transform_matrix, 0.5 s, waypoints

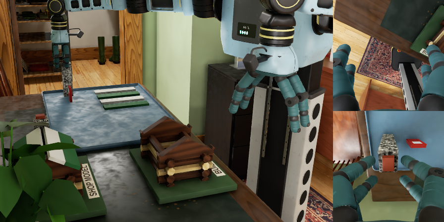R 321 -748 139, 2 -1 -100, 45 89 0, 38, tips 19 -27 130, 19 27 131, -19 27 131, -19 -27 130. L 507 262 255, 0 0 -100, 0 -100 0, 112, tips 19 66 131, 19 -66 131, -19 -66 131, -19 66 131. Base. Camera 1165 617 527, -68 -64 -35, -69 72 1
right matrix: -0.893 0.450 0.024 0.321 0.450 0.893 -0.007 -0.748 -0.024 0.005 -1.000 0.139; gripper: 0.038; thumb: 0.019 -0.027 0.130; index: 0.019 0.027 0.131; middle: -0.019 0.027 0.131; ring: -0.019 -0.027 0.130
left matrix: 1.000 0.000 -0.003 0.507 0.000 -1.000 0.000 0.262 -0.003 0.000 -1.000 0.255; gripper: 0.112; thumb: 0.019 0.066 0.131; index: 0.019 -0.066 0.131; middle: -0.019 -0.066 0.131; ring: -0.019 0.066 0.131
base: 0.000 0.000 0.000

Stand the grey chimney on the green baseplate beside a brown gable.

right matrix: -0.892 0.451 0.024 0.321 0.451 0.892 -0.008 -0.748 -0.025 0.004 -1.000 0.137; gripper: 0.016; thumb: 0.019 -0.016 0.130; index: 0.019 0.016 0.131; middle: -0.019 0.016 0.131; ring: -0.019 -0.016 0.130
